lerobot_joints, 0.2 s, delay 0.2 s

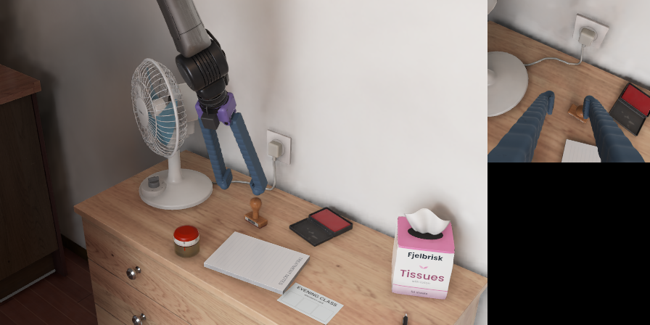R joints 80 47 112 -87 -13 51, 262 -758 919, 29 -31 -91, -67 -74 4, 66. Torso joints 306. Camera -1059 -300 1748, 83 -29 -48, -33 -94 0
{"j1.pos": 79.8, "j2.pos": 47.1, "j3.pos": 112.2, "j4.pos": -87.2, "j5.pos": -13.2, "j6.pos": 51.4, "grip.pos": 35, "t1.pos": 306.3}

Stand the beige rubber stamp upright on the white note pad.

{"j1.pos": 82.4, "j2.pos": 50.1, "j3.pos": 109.6, "j4.pos": -88.4, "j5.pos": -13.7, "j6.pos": 57.4, "grip.pos": 28, "t1.pos": 306.2}
